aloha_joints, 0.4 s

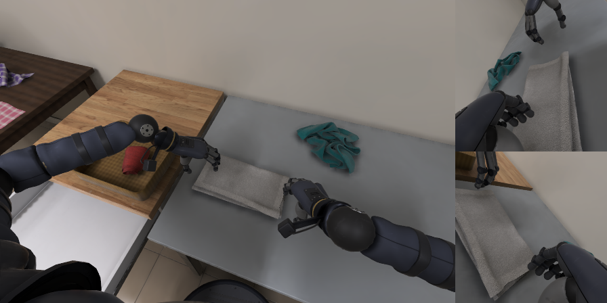R joints 40 51 -76 137 12 -73 65, 395 -109 898, 10 3 -99, 94 33 10, 65, tips 15 7 124, 21 87 126, 4 87 125, -13 87 122, -27 90 109. L joints 43 58 -63 104 95 -46 -45, 470 172 882, 4 -14 -99, -29 95 -14, 70, tips 15 -4 124, 21 -89 126, 4 -89 126, -12 -90 122, -28 -90 109. Torso joints 743. Base. Head 12 52. Camera 124 16 1447, 60 13 -79, 21 -98 0
[0.755, 1.006, -1.095, 1.815, 1.652, -0.804, -0.788, 0.73, 0.015, -0.004, 0.124, 0.021, -0.089, 0.126, 0.004, -0.089, 0.126, -0.012, -0.090, 0.122, -0.028, -0.090, 0.109, 0.690, 0.887, -1.323, 2.383, 0.201, -1.280, 1.140, 0.67, 0.015, 0.007, 0.124, 0.021, 0.087, 0.126, 0.004, 0.087, 0.125, -0.013, 0.087, 0.122, -0.027, 0.090, 0.109, 0.743, 0.000, 0.000, 0.000, 0.208, 0.908]

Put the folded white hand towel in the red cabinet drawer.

[0.787, 0.879, -1.078, 1.623, 1.813, -1.005, -1.148, 0.74, 0.015, -0.004, 0.124, 0.021, -0.090, 0.126, 0.004, -0.089, 0.126, -0.013, -0.090, 0.122, -0.028, -0.092, 0.108, 0.690, 0.887, -1.323, 2.383, 0.201, -1.279, 1.140, 0.68, 0.015, 0.008, 0.124, 0.021, 0.087, 0.126, 0.004, 0.086, 0.125, -0.013, 0.087, 0.122, -0.028, 0.089, 0.109, 0.743, 0.000, 0.000, 0.000, 0.209, 0.908]
